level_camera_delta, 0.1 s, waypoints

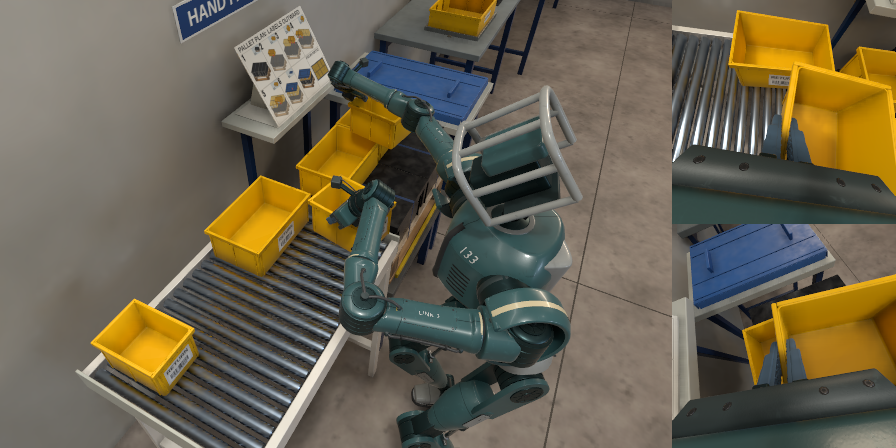R 104 875 1519, 42 73 53, 79 -1 -61, 9. L -1 884 901, -51 76 41, 62 0 79, 9. Base. Camera 1923, 1 71 70, 100 -1 0

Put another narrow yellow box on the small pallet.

R500499500500499500492 L500498500501500500492 B484476508
